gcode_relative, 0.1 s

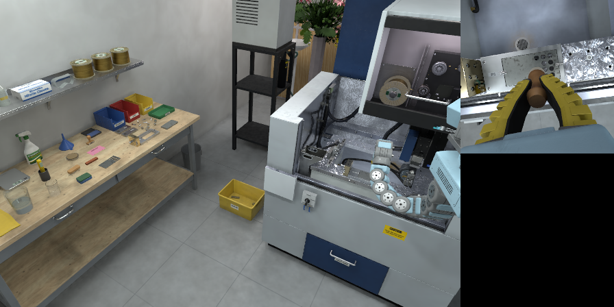R 723 98 186, 35 -14 -93, -31 -95 3, 9. Base. Camera -1080 767 1429, 82 13 -56, 16 -99 0

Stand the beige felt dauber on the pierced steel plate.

G91 G1 X12.4 Y1.1 Z-7.3 A0.7 B1.6 C0.2 S3.8
